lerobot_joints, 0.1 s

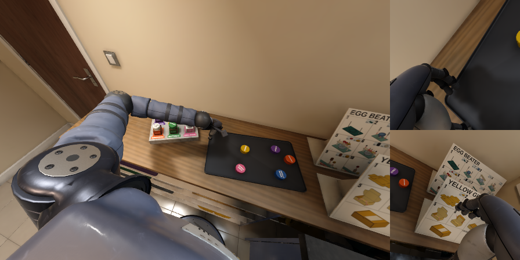R joints 58 105 -33 132 -86 73 -146, 379 -381 370, 0 0 -100, 100 0 0, 96, tips 15 -12 123, 21 106 124, 4 106 125, -13 107 122, -28 104 102. L joints 65 52 -91 108 33 -56 68, 543 197 56, 1 0 -100, -99 11 -1, 54, tips 15 -12 124, 24 -81 125, 6 -81 125, -10 -40 66, -22 -39 59. Torso joints 839. Base. Head 34 50. Camera 114 42 635, 53 35 -77, 55 -83 0
{"right_j1.pos": 58.2, "right_j2.pos": 104.9, "right_j3.pos": -32.6, "right_j4.pos": 131.7, "right_j5.pos": -86.5, "right_j6.pos": 72.8, "right_j7.pos": -145.6, "right_grip.pos": 100, "right_thumb_x.pos": 14.9, "right_thumb_y.pos": -12.0, "right_thumb_z.pos": 123.1, "right_index_x.pos": 21.1, "right_index_y.pos": 105.6, "right_index_z.pos": 124.2, "right_middle_x.pos": 4.0, "right_middle_y.pos": 106.3, "right_middle_z.pos": 125.3, "right_ring_x.pos": -12.5, "right_ring_y.pos": 106.7, "right_ring_z.pos": 121.6, "right_little_x.pos": -28.2, "right_little_y.pos": 104.4, "right_little_z.pos": 102.2, "left_j1.pos": 65.3, "left_j2.pos": 51.5, "left_j3.pos": -91.3, "left_j4.pos": 107.8, "left_j5.pos": 33.1, "left_j6.pos": -56.2, "left_j7.pos": 68.0, "left_grip.pos": 57, "left_thumb_x.pos": 15.1, "left_thumb_y.pos": -12.0, "left_thumb_z.pos": 124.3, "left_index_x.pos": 23.7, "left_index_y.pos": -81.2, "left_index_z.pos": 125.3, "left_middle_x.pos": 5.8, "left_middle_y.pos": -81.4, "left_middle_z.pos": 125.4, "left_ring_x.pos": -9.8, "left_ring_y.pos": -40.0, "left_ring_z.pos": 66.1, "left_little_x.pos": -21.6, "left_little_y.pos": -38.8, "left_little_z.pos": 59.4, "t1.pos": 838.8, "forward.pos": 0.0, "left.pos": 0.0, "turn_left.pos": 0.0, "pan.pos": 33.5, "tilt.pos": 50.4}

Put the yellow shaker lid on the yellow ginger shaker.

{"right_j1.pos": 58.2, "right_j2.pos": 105.1, "right_j3.pos": -32.8, "right_j4.pos": 131.7, "right_j5.pos": -86.4, "right_j6.pos": 72.7, "right_j7.pos": -145.8, "right_grip.pos": 100, "right_thumb_x.pos": 14.9, "right_thumb_y.pos": -12.0, "right_thumb_z.pos": 123.1, "right_index_x.pos": 21.1, "right_index_y.pos": 105.6, "right_index_z.pos": 124.2, "right_middle_x.pos": 3.9, "right_middle_y.pos": 106.3, "right_middle_z.pos": 125.3, "right_ring_x.pos": -12.6, "right_ring_y.pos": 106.7, "right_ring_z.pos": 121.6, "right_little_x.pos": -28.2, "right_little_y.pos": 104.3, "right_little_z.pos": 102.2, "left_j1.pos": 65.3, "left_j2.pos": 51.5, "left_j3.pos": -91.3, "left_j4.pos": 107.8, "left_j5.pos": 33.1, "left_j6.pos": -56.3, "left_j7.pos": 68.0, "left_grip.pos": 56, "left_thumb_x.pos": 15.0, "left_thumb_y.pos": -12.1, "left_thumb_z.pos": 124.3, "left_index_x.pos": 23.7, "left_index_y.pos": -81.2, "left_index_z.pos": 125.2, "left_middle_x.pos": 5.9, "left_middle_y.pos": -82.3, "left_middle_z.pos": 125.4, "left_ring_x.pos": -9.8, "left_ring_y.pos": -40.0, "left_ring_z.pos": 66.3, "left_little_x.pos": -20.8, "left_little_y.pos": -39.4, "left_little_z.pos": 59.6, "t1.pos": 838.8, "forward.pos": 0.0, "left.pos": 0.0, "turn_left.pos": -0.5, "pan.pos": 33.5, "tilt.pos": 50.4}
